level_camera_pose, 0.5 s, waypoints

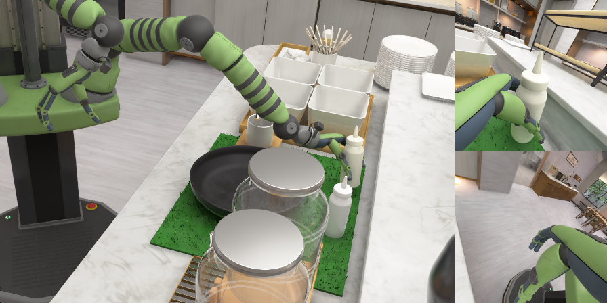R -338 723 1221, 3 100 2, -94 4 -33, 102, tips 15 -18 143, 23 98 144, 7 99 144. L 451 918 1375, 65 62 -45, -63 9 -77, 56, tips 14 -4 147, 23 -72 144, 5 -78 146. Camera 1013, 4 54 84, 100 -7 0
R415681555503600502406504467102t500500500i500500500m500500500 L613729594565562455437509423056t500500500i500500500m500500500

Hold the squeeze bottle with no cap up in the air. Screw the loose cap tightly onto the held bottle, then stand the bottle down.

Rt500501500 L613736594565562456439510422041t502476502i498519494m500512497
